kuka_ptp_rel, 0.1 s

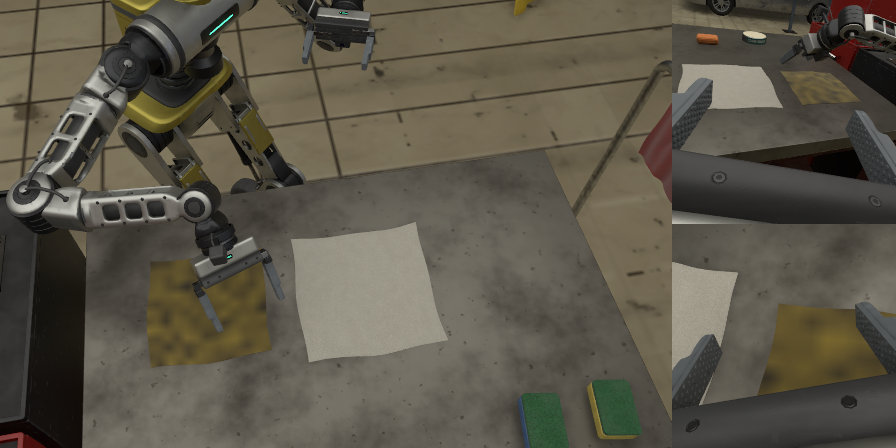R joints 54 77 -49 115 -133 75 62, 504 -425 955, 65 -29 -71, -42 -91 0, 110. L joints 18 26 0 144 -100 66 -13, 352 66 1082, 41 -91 -7, -91 -40 -5, 110. Torso joints 347. Camera 886 -750 1986, -29 46 -84, 83 56 2

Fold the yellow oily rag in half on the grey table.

R: PTP_REL {A1 -0.16, A2 -0.19, A3 -0.05, A4 0.04, A5 -0.53, A6 0.10, A7 0.76}
L: PTP_REL {A1 0.02, A2 -0.01, A3 -0.03, A4 -0.05, A5 0.00, A6 0.00, A7 -0.02}
